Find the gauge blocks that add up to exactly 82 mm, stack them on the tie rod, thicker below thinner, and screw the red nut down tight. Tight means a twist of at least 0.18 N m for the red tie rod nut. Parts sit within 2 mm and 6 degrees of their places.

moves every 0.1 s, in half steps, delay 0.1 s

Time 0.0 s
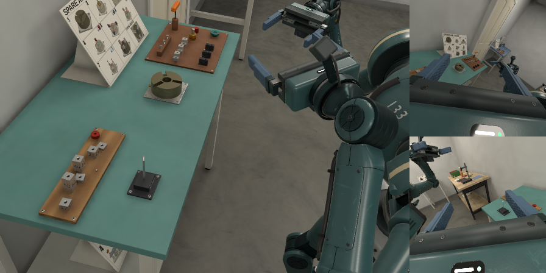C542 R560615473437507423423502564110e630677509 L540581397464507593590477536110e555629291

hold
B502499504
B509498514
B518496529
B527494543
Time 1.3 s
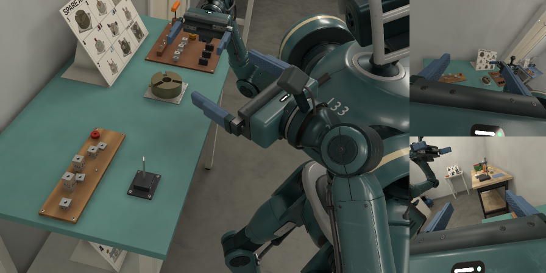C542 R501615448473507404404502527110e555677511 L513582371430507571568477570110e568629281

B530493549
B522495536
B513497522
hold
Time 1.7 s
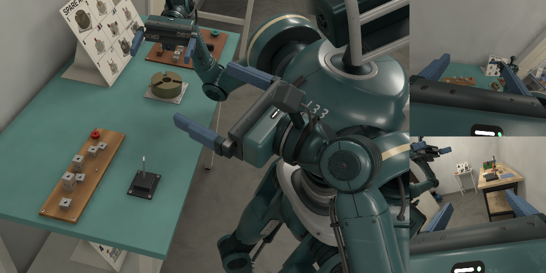C542 R485615436486507401401502514110e527677503 L507582361421507561558477578110e574629278

hold
hold
hold
hold
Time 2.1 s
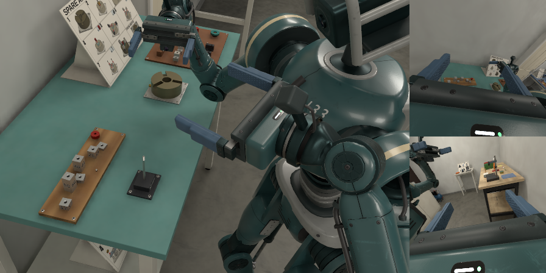C542 R485615435487507401401502514110e525677503 L507581361421507561558477578110e575629278

hold
hold
R484518500506500499497
R463538501515500498493
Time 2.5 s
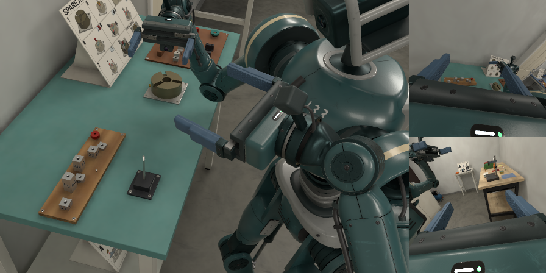C542 R485615435487507401401502514110e525677503 L507581361421507561558477578110e575629278

R444558503523502496500
R433572504530502496495
R426580504534504494500
R424580505535504493495
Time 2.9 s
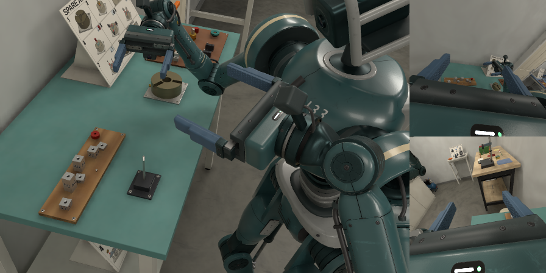C542 R472628436487525404401502514098e523674506 L507581361421507561558477578110e575629278

R422580506535504496500
R422582506535502496495e464470502
R422582506534502494500e462474494
R423582507535504493495e459474489
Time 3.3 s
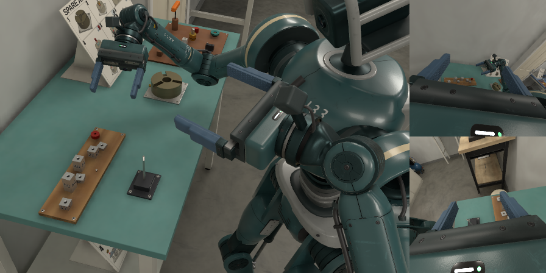C542 R456645437487549414401502516088e517667509 L507581361421507561558477578110e575629278

R423582507536504495500
R423580507535504496495
R428582507533504497500
R436584505532502495500
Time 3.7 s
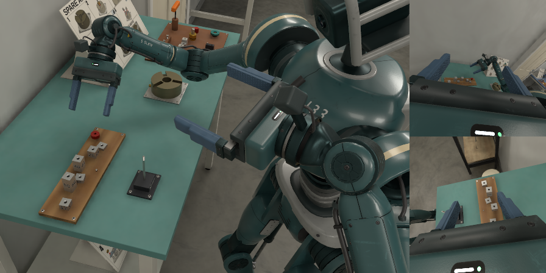C542 R442660438488567427402502518078e508662505 L507581361421507561558477578110e575629278

R448586502530502496500
R461588500529504497500
R476590498526502497500
R488584495521502497503e495514475
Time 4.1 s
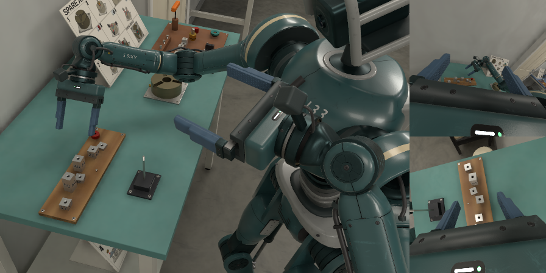C542 R431678439489582443402501519078e501659499 L507581361421507561558477578110e575629278

R495564496515502498500e501516481
R500544496509502499496
R499520498
hold
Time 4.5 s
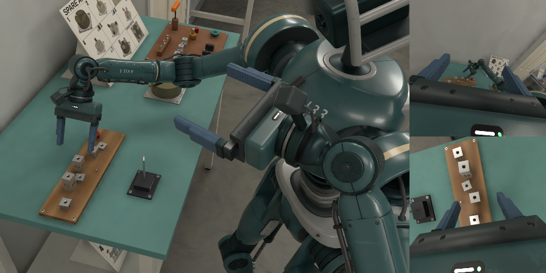C542 R430693438491588454402500520076e501662495 L507581361421507561558477578110e575629278

hold
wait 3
R506516487502500499476
R512532477502498499470
R510544478
